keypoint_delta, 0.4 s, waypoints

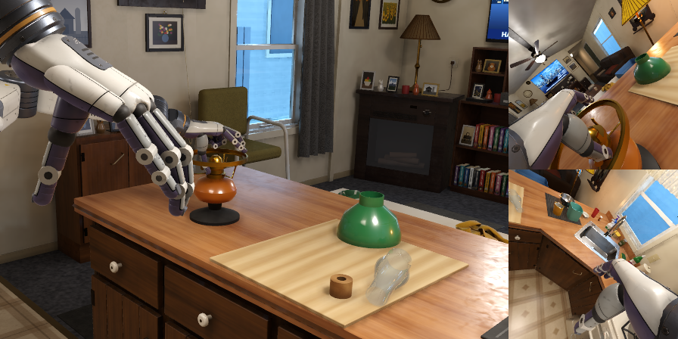R -119 155 504, 0 100 0, 100 0 2, 96, tips 15 -12 123, 21 106 124, 4 106 125, -13 107 122, -28 104 102. L -67 372 1546, 42 89 19, -81 46 -35, 96, tips 18 6 124, 24 -104 125, 6 -107 126, -10 -40 66, -22 -39 59. Base. Camera 1449, 1 25 97, 100 -3 0

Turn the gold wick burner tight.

R500500501501500499501500499 L491501505503499500502497500t498502500i500498500m500500500r500500500l501500500 B500500500
